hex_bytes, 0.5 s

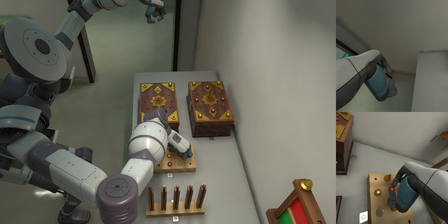R 78 1074 680, 1 100 0, 86 -1 -52, 4, tips 24 39 133, 27 74 135, 9 54 81. L -52 756 1364, -1 100 0, -72 -1 -69, 10, tips 24 -37 133, 26 -79 135, 9 -54 93. Base. Camera 1130, 2 74 67, 100 -2 0

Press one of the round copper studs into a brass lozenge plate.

9FC4D1447800800800FFF80080080080080080080081A7EF800800800800800800E9E800800800800800800800800800800800800
